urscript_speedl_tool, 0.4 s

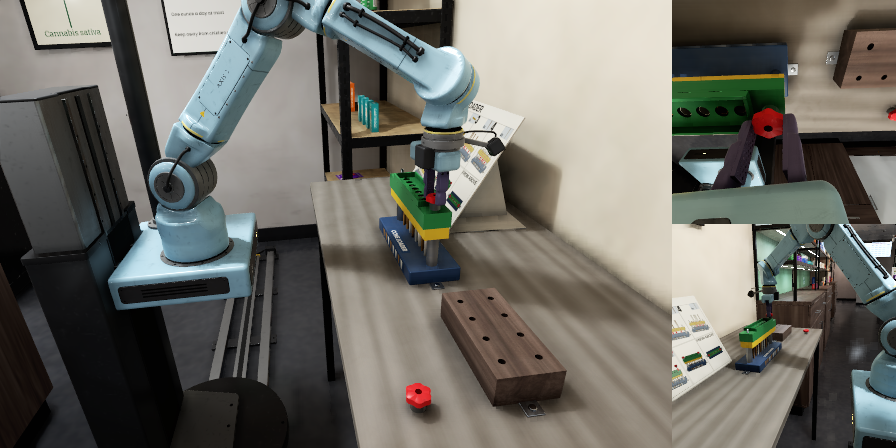R 170 255 678, 0 100 0, 30 0 -95, 30. Base. Camera 428, -2 40 91, 100 4 0

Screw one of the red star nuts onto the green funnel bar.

speedl(in_tool([-0.021, -0.009, 0.000, 0.00, 0.00, 1.61]), a=5)
rq_move(253)
set_base([0.000, 0.000, 0.000])
